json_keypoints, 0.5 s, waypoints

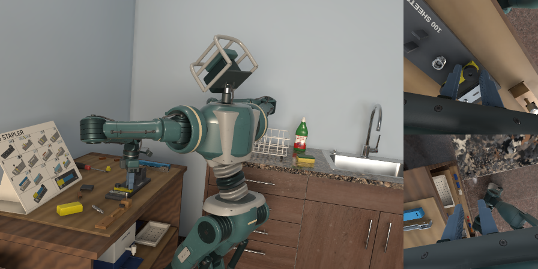R 356 -299 182, 0 0 -100, -86 -50 0, 25. L 304 256 56, -1 0 -100, -91 41 1, 31. Base. Camera -863 1128 577, 65 -73 -19, -73 -68 9
{"right": {"points": [355.7, -299.5, 301.8, 375.2, -287.9, 181.9, 336.6, -310.5, 181.8]}, "left": {"points": [304.6, 255.9, 176.4, 280.6, 266.1, 56.5, 327.0, 245.4, 56.2]}, "base": [0.0, 0.0, 0.000]}

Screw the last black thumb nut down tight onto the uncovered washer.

{"right": {"points": [355.7, -299.5, 302.3, 375.3, -287.8, 182.4, 336.6, -310.4, 182.3]}, "left": {"points": [304.3, 256.0, 176.3, 283.4, 251.9, 56.4, 324.5, 259.1, 56.3]}, "base": [0.0, -0.1, 0.000]}
